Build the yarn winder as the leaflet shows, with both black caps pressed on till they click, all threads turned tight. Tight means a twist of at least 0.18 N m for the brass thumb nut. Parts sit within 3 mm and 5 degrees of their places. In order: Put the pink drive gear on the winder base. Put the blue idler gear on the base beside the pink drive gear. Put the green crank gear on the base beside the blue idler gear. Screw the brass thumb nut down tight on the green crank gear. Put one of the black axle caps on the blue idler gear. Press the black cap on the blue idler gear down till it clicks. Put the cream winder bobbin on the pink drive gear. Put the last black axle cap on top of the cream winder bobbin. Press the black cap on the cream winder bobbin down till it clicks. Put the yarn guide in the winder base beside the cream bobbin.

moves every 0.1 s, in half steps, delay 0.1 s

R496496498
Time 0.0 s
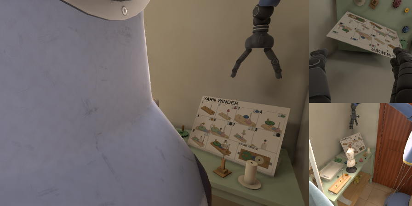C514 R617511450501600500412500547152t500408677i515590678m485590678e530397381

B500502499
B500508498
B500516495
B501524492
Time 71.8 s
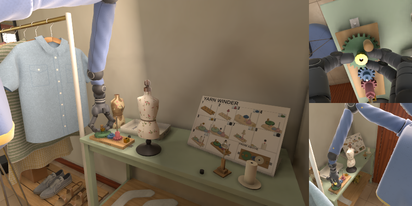C514 R419600498500600499573500568023t500476659i515523660m485522660e451420449

Rt500504500i500495500m500495500e530518493
R500496500500502500500t500498500i500495500m500500499
R497496500500502500500t500500499i500499500m500499499e525518494
R497496500500504500500t500506496i500496498m500494497e533524494
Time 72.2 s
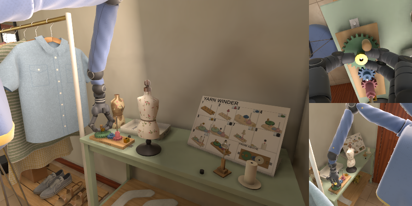C514 R419600498500600499574500568020t500477660i515518660m485520660e455422448

R497498500500530500500t500513493i500493496m500490496e555540488
R498496501500566500500t500513493i500491495m500489495
R498496501500592500500t500513492i500491495m500488494
R500496503499604498500t500513493m500487494
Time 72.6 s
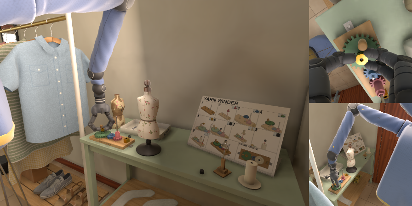C514 R419600498500600500595501532015t500480658i515515658m485519660e467431444

R501496502499608498500t500515492i500492496m500486494
R500496500500608500500i500492497m500485494
R500496500500606500500e541546485
R500496500499604498500
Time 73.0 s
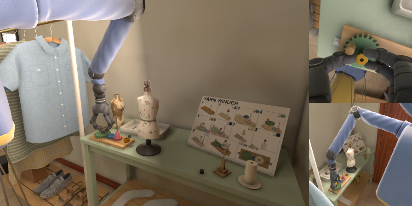C514 R419600499499600499590500456014t500480658i515515658m485519660e477441441

R500496500499604498500
R500496500502606499500
R502496499502606499500e531548485
R499496498500606500500
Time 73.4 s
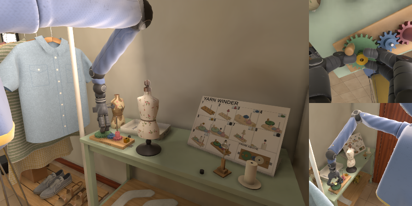C514 R420600499500600500534500406014t500480658i515515659m485519661e484451438

R499496498500606500500
R499496498500606500500
R499496498499604498500e517544490
R497496500499604498500
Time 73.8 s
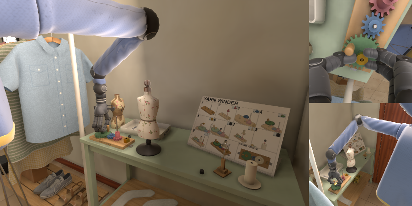C514 R421600498500600499459499409014t500481658i515515659m485520661e490461435

R496496498499602498500m500484492
R497496500500598500500
R497496500500592500500
R496496501500592500500e503510498
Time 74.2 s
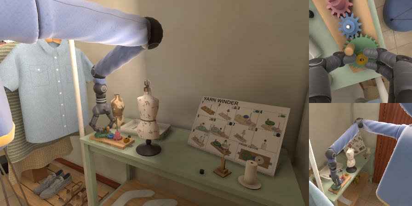C514 R421600498499600499409499458014t500481658i515515659m485520661e494470432

R496496501499596498500
R494496502499598498500
R494496502500600500500
R497496502500600500500e505534494
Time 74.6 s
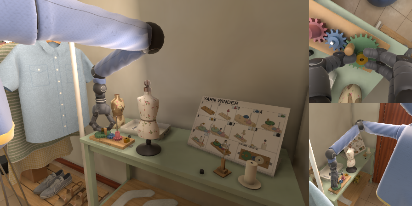C514 R420600497500600500404500527014t500480658i515515659m485519661e495475430

R495494503499602498500
R495494503499602498500
R496494505500600500500
R496496505500602500500e501532494
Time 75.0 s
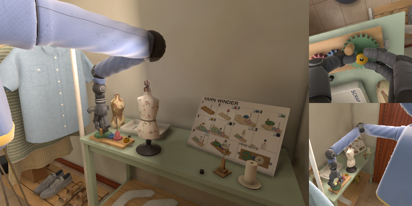C514 R420600497500600500447500585014t500480659i515515659m485519661e496483429

R496496505499602498500
R496494505499600498500
R499494506500588500500
R499494506500552500500
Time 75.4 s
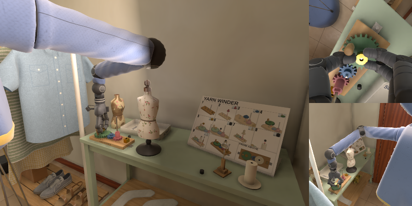C514 R419600497500600499508500600014t500480659i515514659m485519661e496488428

hold
R500494503
hold
hold
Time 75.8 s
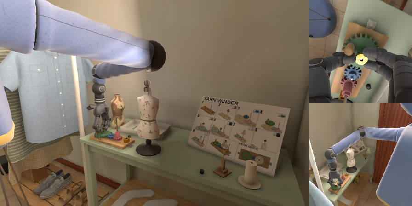C514 R419600497500600500522500597014t500480659i515514659m485519661e496491428

R497498500500500500500
hold
hold
hold
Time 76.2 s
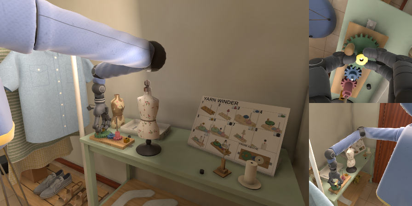C514 R419600497500600500523500597014t500480658i515514659m485519661e496491427

R497498500
hold
Ri500493497m500484491
hold
Rt500514492i500494497m500485491
R498496501t500507497i500497499m500492497
R500494503500498500500t500499500i500499500m500500501e499480506
Rt500498500i500501500m500501500e499468508
R500496503500498500500t500498500i500503500m500503500e499472506
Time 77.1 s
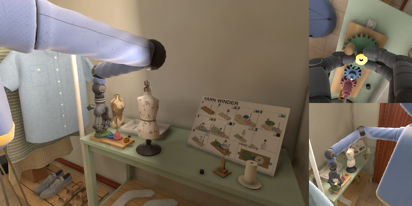C514 R419600497500600500522500598017t500478659i515515660m485519661e496489428

R500496500500472500500t500497499i500504499m500504499e497472507
R500496500500434500500t500497500i500508500m500505500
R499498498500408500500t500497499i500508500m500503499
R499498498500400500500t500500499i500506501m500501500e496466508
